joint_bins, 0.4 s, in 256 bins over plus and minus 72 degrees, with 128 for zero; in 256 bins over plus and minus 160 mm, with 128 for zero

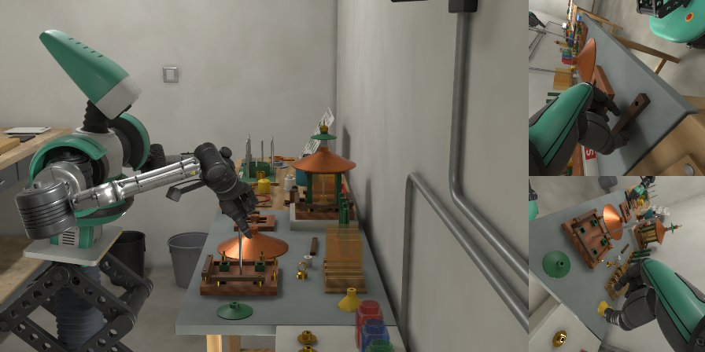R joints 100 85 -79 109 125 -69 -86, 470 -296 241, 46 5 -89, -13 99 -1, 19, tips 15 23 125, 15 71 125, 6 44 74, -10 40 66, -21 39 59. L joints 14 66 11 46 106 -99 -149, 380 621 18, 49 -7 -87, 12 99 -1, 17, tips 15 -24 124, 15 -68 125, 6 -44 74, -10 -40 66, -22 -39 60. Torso joints 226. Base. Camera 573 -1692 700, -4 97 -23, 100 4 -1

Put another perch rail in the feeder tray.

128 128 128 128 128 128 128 52 128 128 128 128 128 128 128 128 128 128 128 128 128 128 128 129 128 127 127 128 128 127 27 129 124 128 128 131 128 128 128 128 128 128 128 128 128 128 128 128 128 128
